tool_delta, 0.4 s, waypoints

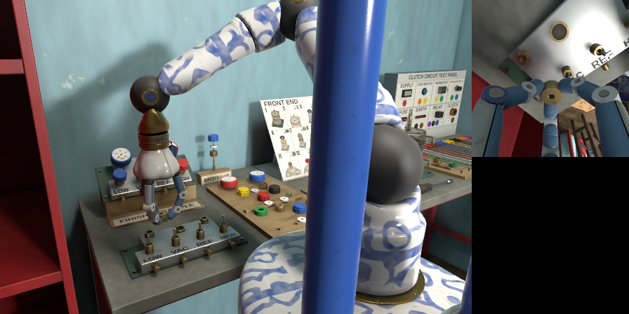R -163 322 655, 1 100 0, 76 0 -65, 21, tips 0 -17 146, 17 10 146, -15 9 146. Base. Camera 407, 0 29 96, 100 1 0

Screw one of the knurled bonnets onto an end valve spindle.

R461503502500499483485t500515493i482489490m517489490 B500500500
